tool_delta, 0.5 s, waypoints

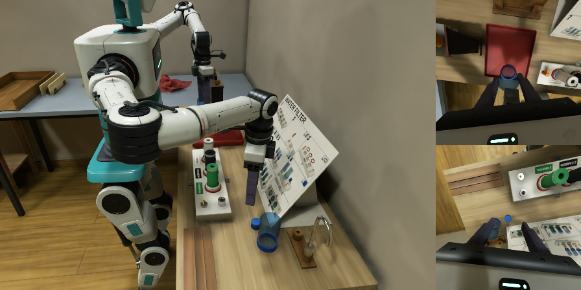R 97 506 588, -1 100 1, 22 0 97, 76. L -60 467 1132, 0 100 1, 38 1 -93, 54. Base. Camera 648, 0 52 85, 100 0 0

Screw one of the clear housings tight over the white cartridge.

R442444507501499492500 L467621463499500468492 B500500500
